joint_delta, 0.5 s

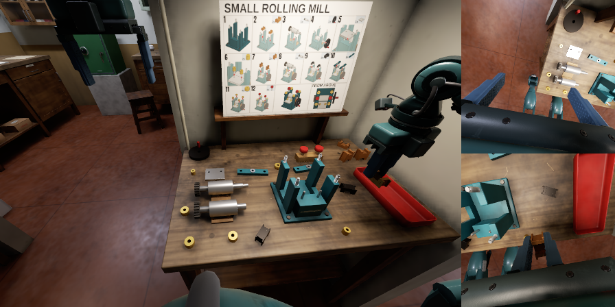R joints 124 81 -111 114 -79 100 30, 368 -387 157, 0 1 -100, 5 -100 -1, 21. L joints 138 19 -124 63 -45 100 -147, 510 168 348, 0 0 -100, 0 -100 0, 110. Torso joints 320. Base. Camera 115 -10 441, 78 -9 -61, -12 -99 0

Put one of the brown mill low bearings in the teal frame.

R476312490420554429628480 L500499500498501501500500 T499 B500500500
